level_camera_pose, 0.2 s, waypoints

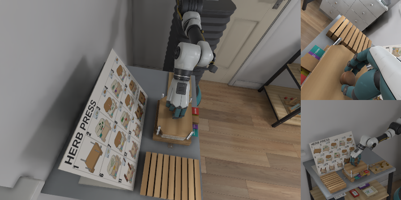R 145 500 316, -3 100 -2, -11 -2 -99, 24, tips 15 26 124, 24 64 126, 6 64 126, -10 43 56, -22 42 51. Base. Camera 608, 6 80 59, 100 -8 0
R536625329497600498489498401024t500500500i500500500m500500500r500500500l500500500 B500500500

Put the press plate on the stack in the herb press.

R536625329497600498489498401028t500497500i500503500m500503500
